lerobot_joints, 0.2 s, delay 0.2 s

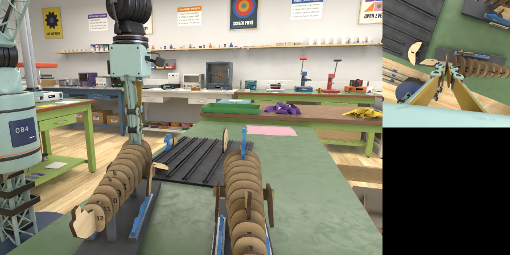R joints 16 47 92 0 41 -31, 846 -243 183, 0 -1 -100, 26 -96 1, 5. Torso joints 150. Camera 1202 -857 363, -29 93 -22, 95 30 0
{"j1.pos": 16.5, "j2.pos": 47.3, "j3.pos": 91.6, "j4.pos": -0.5, "j5.pos": 41.1, "j6.pos": -31.4, "grip.pos": 3, "t1.pos": 150.1}

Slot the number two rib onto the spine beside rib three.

{"j1.pos": 16.5, "j2.pos": 47.6, "j3.pos": 91.7, "j4.pos": -0.5, "j5.pos": 40.6, "j6.pos": -31.4, "grip.pos": 0, "t1.pos": 150.1}
